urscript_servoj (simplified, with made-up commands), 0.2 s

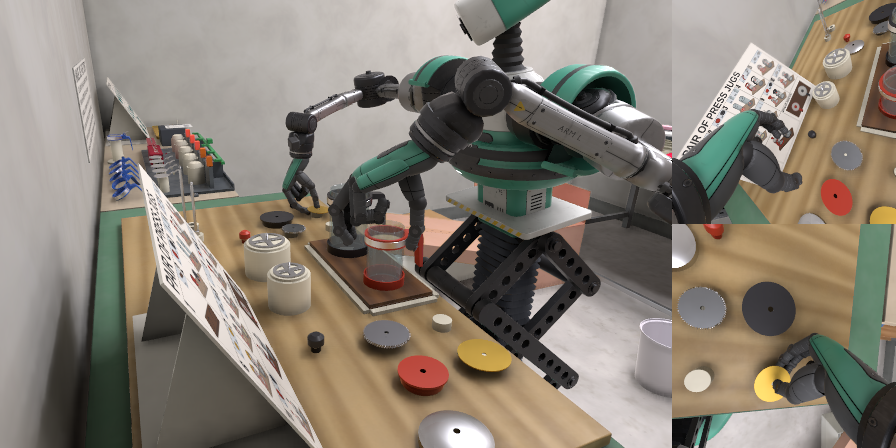R joints 85 85 -89 120 81 -80 66, 366 -320 41, -50 29 -82, 71 -41 -58, 13, tips 15 33 124, 24 61 125, 6 61 125, -10 40 66, -21 39 60. L joints 63 71 -34 101 93 -79 -16, 513 321 225, 1 0 -100, -76 65 0, 66, tips 15 -6 124, 24 -87 126, 6 -88 125, -10 -40 66, -21 -39 60. Torso joints 233. Base. Camera 799 831 466, -38 -85 -36, -92 40 1
right: servoj([1.4779, 1.4885, -1.5447, 2.0975, 1.4200, -1.3923, 1.1510])
right: rq_move(220)
right: set_thumb([0.015, 0.033, 0.124])
right: set_index([0.024, 0.061, 0.125])
right: set_middle([0.006, 0.061, 0.125])
right: set_ring([-0.010, 0.040, 0.066])
right: set_little([-0.021, 0.039, 0.060])
left: servoj([1.1065, 1.2403, -0.5941, 1.7648, 1.6315, -1.3702, -0.2790])
left: rq_move(80)
left: set_thumb([0.015, -0.006, 0.124])
left: set_index([0.024, -0.087, 0.126])
left: set_middle([0.006, -0.088, 0.125])
left: set_ring([-0.010, -0.040, 0.066])
left: set_little([-0.021, -0.039, 0.060])
set_torso([0.233])
set_base([0.000, 0.000, 0.0000])

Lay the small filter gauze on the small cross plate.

right: servoj([1.4789, 1.4824, -1.5416, 2.0843, 1.4231, -1.3946, 1.1442])
right: rq_move(241)
right: set_thumb([0.015, 0.037, 0.124])
right: set_index([0.024, 0.056, 0.125])
right: set_middle([0.006, 0.056, 0.125])
right: set_ring([-0.011, 0.040, 0.066])
left: rq_move(78)
left: set_ring([-0.010, -0.040, 0.067])
set_base([0.000, 0.000, -0.0001])
